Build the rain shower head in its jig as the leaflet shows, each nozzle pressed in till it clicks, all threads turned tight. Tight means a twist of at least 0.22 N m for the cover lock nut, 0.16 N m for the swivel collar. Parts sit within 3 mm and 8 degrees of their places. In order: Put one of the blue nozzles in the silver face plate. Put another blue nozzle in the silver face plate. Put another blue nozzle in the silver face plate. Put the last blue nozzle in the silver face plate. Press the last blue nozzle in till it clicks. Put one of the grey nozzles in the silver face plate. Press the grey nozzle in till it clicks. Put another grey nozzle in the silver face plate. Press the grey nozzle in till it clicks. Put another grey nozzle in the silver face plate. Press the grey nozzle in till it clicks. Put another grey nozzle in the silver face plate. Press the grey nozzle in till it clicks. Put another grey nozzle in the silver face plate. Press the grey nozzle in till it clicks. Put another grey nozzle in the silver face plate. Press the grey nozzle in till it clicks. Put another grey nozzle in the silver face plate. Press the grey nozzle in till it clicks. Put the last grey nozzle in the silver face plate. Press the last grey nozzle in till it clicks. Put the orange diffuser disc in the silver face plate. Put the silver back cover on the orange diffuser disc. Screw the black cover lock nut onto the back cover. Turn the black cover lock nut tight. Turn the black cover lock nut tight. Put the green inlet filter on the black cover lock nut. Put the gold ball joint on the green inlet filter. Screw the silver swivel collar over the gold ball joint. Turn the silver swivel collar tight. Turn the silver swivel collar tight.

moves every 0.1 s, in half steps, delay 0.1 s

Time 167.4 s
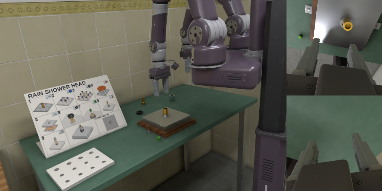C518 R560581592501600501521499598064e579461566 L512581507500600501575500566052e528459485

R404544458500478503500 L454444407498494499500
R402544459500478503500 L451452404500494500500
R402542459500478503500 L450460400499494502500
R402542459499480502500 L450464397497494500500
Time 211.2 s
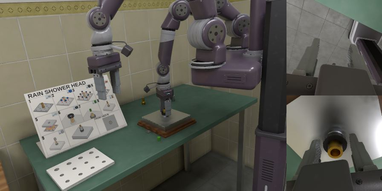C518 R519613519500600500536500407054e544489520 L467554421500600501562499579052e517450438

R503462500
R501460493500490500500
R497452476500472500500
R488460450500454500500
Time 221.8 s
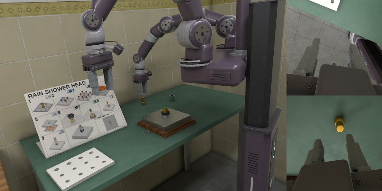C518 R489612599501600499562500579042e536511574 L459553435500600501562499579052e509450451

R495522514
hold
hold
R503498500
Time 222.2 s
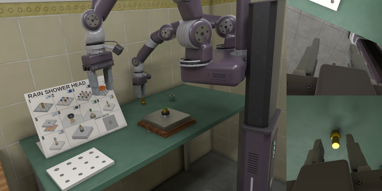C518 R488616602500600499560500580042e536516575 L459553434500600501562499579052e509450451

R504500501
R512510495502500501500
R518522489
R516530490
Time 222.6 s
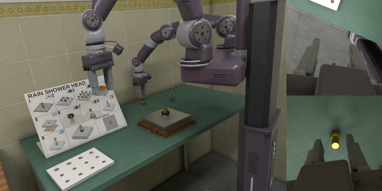C518 R489617601500600500560500580042e536515575 L459554435500600501562499579052e509450451

R508530497
R503520500
hold
hold
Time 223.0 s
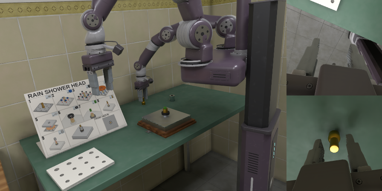C518 R490623601500600500560500580042e536519575 L459554434500600501562499579052e509450451

R503498500500500500460
R503498500500500500460
R503498500500500500466
hold
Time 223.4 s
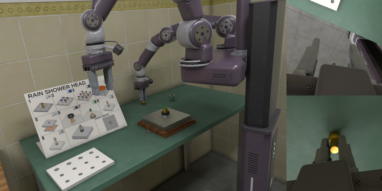C518 R490623601500600500560500580015e536519575 L459554434500600501562499579052e509450451

hold
hold
R511482475
R522468447
R532458421
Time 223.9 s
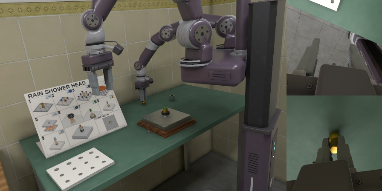C518 R492620596500600501560500580015e535512572 L459553435500600500562499579052e509450451

R538458405
R538458398
R540460397
R540460397
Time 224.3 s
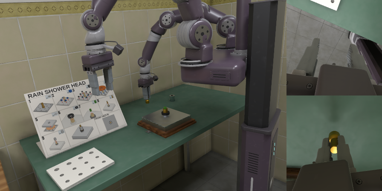C518 R500611573499600501560500580015e536496562 L459554434500600501562499579052e509450451

R540460397
R540460397
R540460397
R540460397
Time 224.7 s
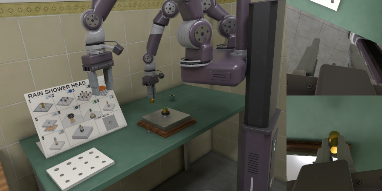C518 R506604555499600501560500580015e539484548 L459554434500600501562499579052e509450451

R541462395
R541462398
R541464398
R539470404
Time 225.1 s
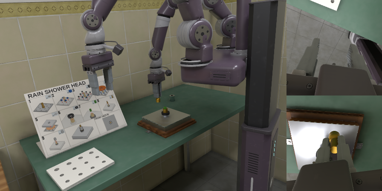C518 R513596534499600501560500580015e544475534 L459554434500600501562499579052e509450451

R532482414
R524500436
R518514458
R510514479
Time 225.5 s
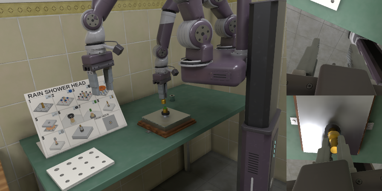C518 R518596520500600501560499580015e546474525 L460553434500600501562499579052e509450451

R505506494
hold
hold
R504502498
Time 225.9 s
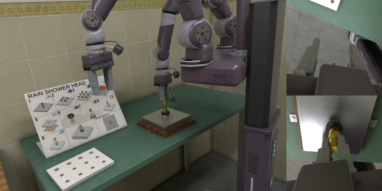C518 R519597519500600500560500580015e546475524 L460553434500600501562499579052e509450451

R504506495
R503508497
R502506501
R500504503
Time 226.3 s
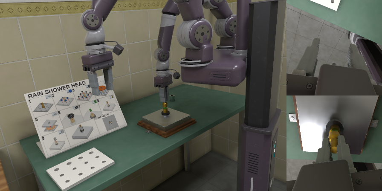C518 R519598519500600501560500580015e545476524 L459554434500600501562499579052e509450451

R500504503
R502504501
R503504500
R503502500
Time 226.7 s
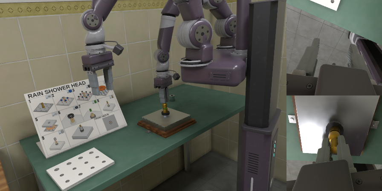C518 R519599519500600500560500580015e545477524 L460553434500600501562499579052e509450451

hold
hold
R502504501
R502508501
R504506501
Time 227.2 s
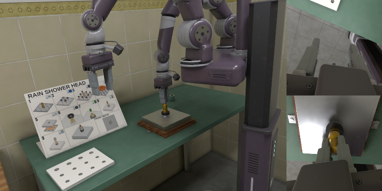C518 R518601519500600500560500580015e544478524 L460553434500600501562499579052e509450451

R504502501500500500523
hold
hold
hold
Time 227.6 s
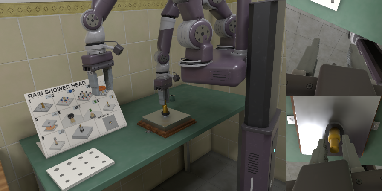C518 R519601519500600500560500580038e544478524 L460554434500600501562499579052e509450451

R503496500
R503484500
R503470500
R502464501
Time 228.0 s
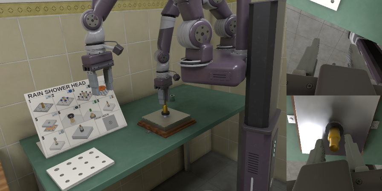C518 R519597519500600500560500580038e545476524 L459554434500600501562499579052e509450451

R502466504499498502520
R506462524500492500500
R510456546500484500500
R515462574500474500500
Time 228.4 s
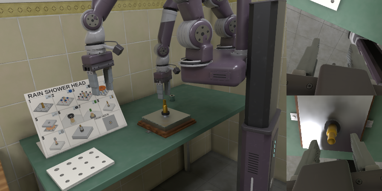C518 R520589525499600500554501584058e549469528 L460554434500600501562499579052e509450451

R521476595500468500500
R523496608501466498500
R523512608503466500500
R521524606503466500500
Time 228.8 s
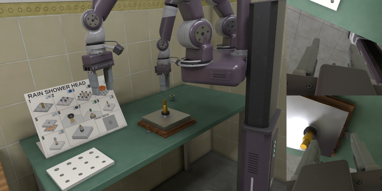C518 R523588544500600499535501594058e551467542 L460553435500600501562499579052e509450451

R521530606503468500500
R521534606503468500500
R523536605503466500500
R523538605503466500500
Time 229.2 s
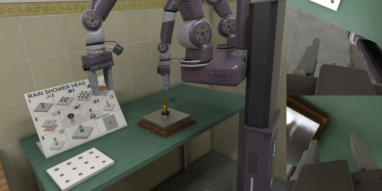C518 R527595565500600499512501599058e550472557 L459554434500600501562499579052e509450451

R523538605503468500500
R521540603503468500500
R521540603503468500500
R523540602503468500500
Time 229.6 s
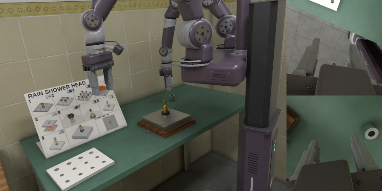C518 R531603585500600499489501599058e552480572 L459554434500600501562499579052e509450451

R521540601503468503500
R519544591503470503500
R518546577503472500500
R514546554503478500500
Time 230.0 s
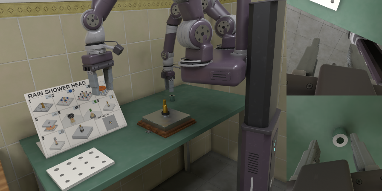C518 R535612604500600499468501595058e555490585 L460553435500600501562499579052e509450451

R509542535503486500500
R504526517503492500500
hold
hold
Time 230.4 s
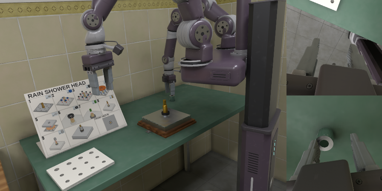C518 R536618608500600500461500592058e555496588 L460553435500600501562499579052e509450451

hold
R510506485
R519512472
R517526475
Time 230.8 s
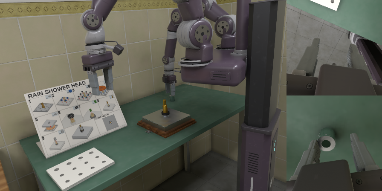C518 R538619605500600500461500592058e555497587 L460553435500600501562499579052e509450451

R509536487
R504540495
R503534500
R503520500
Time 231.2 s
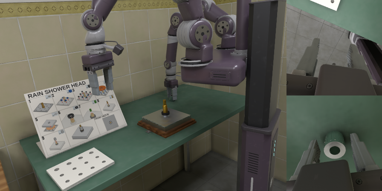C518 R539627604500600500461500592058e554503588 L459553435500600501562499579052e509450451

R503506500
hold
hold
R503498500500500500460
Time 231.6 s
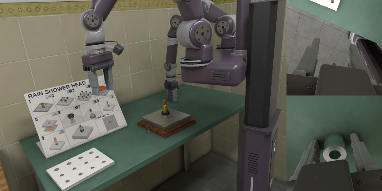C518 R539628604500600500461500592058e554504588 L460553434500600501562499579052e509450451

R502498501500500500460
R502498501500500500460
hold
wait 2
R499470486499492502500
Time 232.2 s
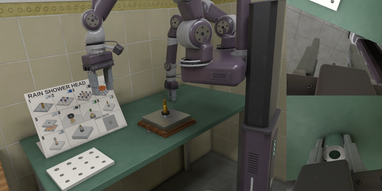C518 R539628604500600500461500592034e554504588 L460553435500600501562499579052e509450451

R495442466499480502500
R489434437500468500500
R483440410500460500500
R479448397500458500500
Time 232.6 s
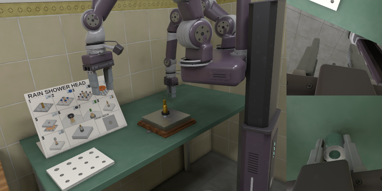C518 R537618595500600500447499585034e552492579 L460553435500600500562500579052e509450451

R479452394498456499500
R477456392498456499500
R480458392498456499500
R478456391497456500500
